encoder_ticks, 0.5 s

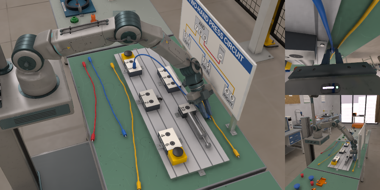R joints 16 70 8 69 -70 41 -68, 720 -255 821, 20 -58 -79, 95 32 0, 16. Torso joints 588. Camera 132 -1070 1928, 23 66 -72, 94 -33 0
2232,2842,2143,2837,1246,2517,1278,16,588

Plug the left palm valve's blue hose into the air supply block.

2230,2833,2142,2847,1248,2519,1282,0,588
